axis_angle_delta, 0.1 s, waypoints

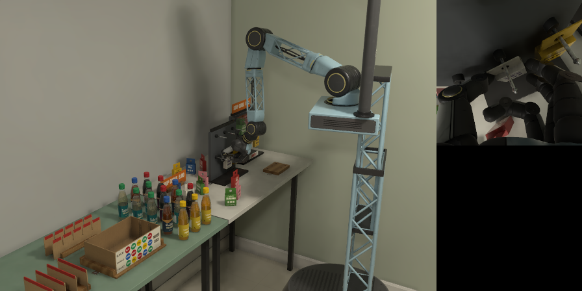R 663 -138 910, 60 -20 -77, -63 -72 -29, 61, tips 0 -41 176, 30 39 178, 0 43 178, -30 -25 119. Base. Camera -190 2467 1901, 32 -90 -31, -94 -33 0

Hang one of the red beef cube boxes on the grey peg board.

position: -2.7 1.1 1.4; rotation: -0.76 0.60 -0.25 0.7; gripper: 6.0; thumb: 0.0 0.0 0.0; index: 0.0 0.0 0.0; middle: 0.0 0.0 0.0; ring: 0.0 0.0 0.0
base: 0.1 0.0 0.0
